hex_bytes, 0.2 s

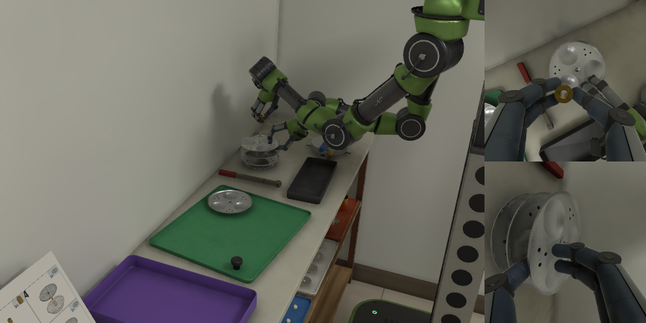R 119 859 1903, -87 46 16, -46 -89 1, 12, tips 0 -36 146, 12 -7 136, -12 -7 137. L 87 745 1856, -22 93 30, 80 0 60, 11, tips 0 15 145, 12 -14 147, -12 -13 146. Base. Camera 964, 1 45 89, 100 -2 0

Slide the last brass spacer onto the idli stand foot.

800800800800800800E4480080080080081281480081380D800800800800800800FFF800800800800800800800800800800800800
